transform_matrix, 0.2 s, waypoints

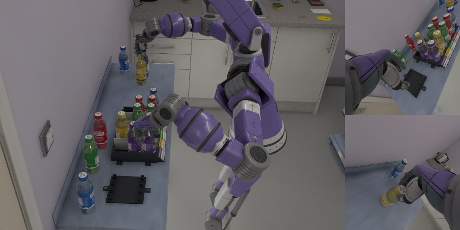R 558 -342 188, 1 -1 -100, 69 -72 1, 24, tips 15 27 124, 24 66 125, 7 66 125, -10 41 58. L 302 400 244, 1 0 -100, -94 35 -1, 39, tips 15 -20 125, 24 -74 126, 6 -74 125, -10 -40 66. Base. Camera 0 1376 1082, 18 -80 -58, -97 -23 3
right matrix: 0.723 0.691 0.006 0.558 0.691 -0.723 -0.008 -0.342 -0.001 0.010 -1.000 0.188; gripper: 0.024; thumb: 0.015 0.027 0.124; index: 0.024 0.066 0.125; middle: 0.007 0.066 0.125; ring: -0.010 0.041 0.058
left matrix: -0.346 -0.938 0.005 0.302 -0.938 0.346 -0.001 0.400 -0.001 -0.005 -1.000 0.244; gripper: 0.039; thumb: 0.015 -0.020 0.125; index: 0.024 -0.074 0.126; middle: 0.006 -0.074 0.125; ring: -0.010 -0.040 0.066
base: 0.000 0.000 0.000

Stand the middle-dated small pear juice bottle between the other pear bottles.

right matrix: 0.634 0.774 0.008 0.550 0.774 -0.634 -0.007 -0.307 0.000 0.011 -1.000 0.219; gripper: 0.009; thumb: 0.017 0.047 0.118; index: 0.022 0.056 0.122; middle: 0.006 0.056 0.121; ring: -0.010 0.041 0.057
left matrix: -0.346 -0.938 0.006 0.301 -0.938 0.346 -0.001 0.400 -0.001 -0.006 -1.000 0.244; middle: 0.006 -0.075 0.125
